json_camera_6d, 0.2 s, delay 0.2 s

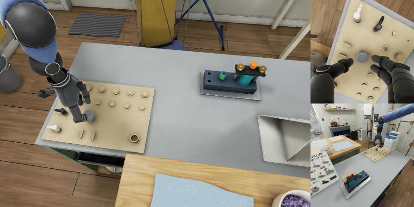R -272 21 691, 2 49 87, -22 -85 48, 49, tips 0 -36 177, 15 35 178, -15 35 178. Base. Camera 704, -2 -48 -88
{"arm": {"position": [-0.272, 0.021, 0.691], "rotation": [-0.975, 0.204, -0.090, -0.222, -0.849, 0.479], "gripper": 0.049, "thumb": [0.000, -0.036, 0.177], "index": [0.015, 0.035, 0.178], "middle": [-0.015, 0.035, 0.178]}, "base": [0.000, 0.000, 0.000]}

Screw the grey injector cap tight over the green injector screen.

{"arm": {"position": [-0.271, 0.032, 0.710], "rotation": [-0.975, 0.205, -0.089, -0.222, -0.849, 0.479], "gripper": 0.049, "thumb": [0.000, -0.036, 0.177], "index": [0.015, 0.035, 0.178], "middle": [-0.015, 0.035, 0.178]}, "base": [0.000, 0.000, 0.000]}
